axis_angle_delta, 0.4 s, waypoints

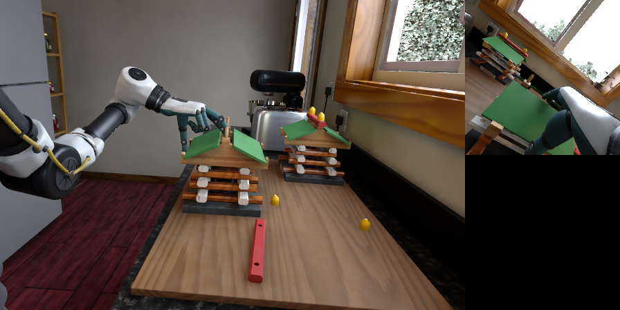R 542 -334 173, 10 -42 -90, 18 -88 43, 96, tips 15 -12 123, 23 105 124, 6 106 125, -10 40 66, -22 39 58. Base. Camera -210 -561 366, 94 19 -28, 21 -97 6

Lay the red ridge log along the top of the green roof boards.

position: 0.0 0.0 1.8; thumb: 0.0 -0.1 0.0; index: 0.0 0.0 0.0; middle: 0.0 0.1 0.0; ring: 0.0 0.0 0.0; little: 0.1 0.0 0.2
